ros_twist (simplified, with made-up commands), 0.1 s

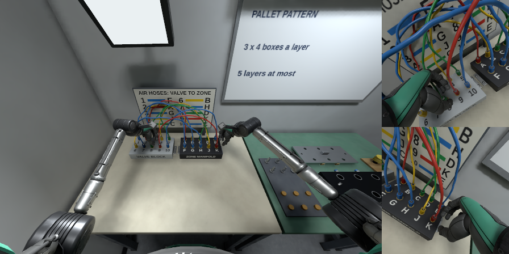R 562 -172 108, -2 16 -99, 100 8 -1, 22, tips 15 28 124, 24 65 125, 6 65 125, -10 40 66, -21 39 59. L 562 199 110, -3 -17 -99, -100 7 2, 23, tips 15 -28 125, 24 -65 125, 7 -67 126, -10 -40 66, -22 -39 60. Base. Head 0 40. Camera 92 0 616, 76 0 -65, 0 -100 0

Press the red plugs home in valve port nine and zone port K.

right_twist: {linear: {x: -0.203, y: -0.013, z: 0.022}, angular: {x: -0.26, y: -0.03, z: -0.01}}
right_gripper: {position: 0.022}
right_thumb: {thumb_x: 0.000, thumb_y: 0.000, thumb_z: 0.000}
right_index: {index_x: 0.000, index_y: 0.000, index_z: 0.000}
right_middle: {middle_x: 0.000, middle_y: 0.000, middle_z: 0.000}
right_ring: {ring_x: 0.000, ring_y: 0.000, ring_z: 0.000}
right_little: {little_x: 0.000, little_y: 0.000, little_z: 0.000}
left_twist: {linear: {x: -0.194, y: 0.000, z: 0.021}, angular: {x: 0.24, y: 0.02, z: 0.01}}
left_gripper: {position: 0.023}
left_thumb: {thumb_x: 0.000, thumb_y: 0.000, thumb_z: 0.000}
left_index: {index_x: 0.000, index_y: 0.000, index_z: 0.000}
left_middle: {middle_x: -0.009, middle_y: 0.002, middle_z: 0.004}
left_ring: {ring_x: 0.000, ring_y: 0.000, ring_z: 0.000}
left_little: {little_x: 0.000, little_y: 0.000, little_z: 0.000}
cmd_vel: {linear: {x: 0.000, y: 0.000}, angular: {z: 0.00}}
head: {pan: 0.00, tilt: 0.00}
